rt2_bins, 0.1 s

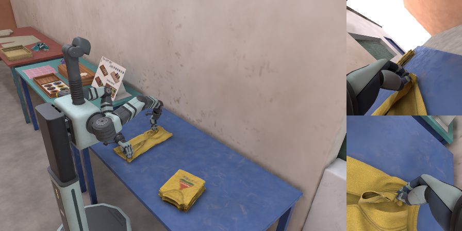R 564 16 44, -24 -33 -91, 32 86 -40, 0, tips 13 35 104, 19 43 106, 3 40 106, -11 39 102. L 263 -106 28, -7 -56 -83, -8 83 -55, 0, tips 17 -40 101, 19 -51 106, 7 -44 105, -10 -40 102. Base. Camera -481 -1304 1151, 59 63 -51, 74 -68 2

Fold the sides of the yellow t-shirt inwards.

0 128 128 128 128 128 128 255 128 128 128 128 128 128 128 128 128 128 128 128 128 128 128 128 128 128 255 128 128 128 128 128 128 128 128 128 128 128 128 128 128 128
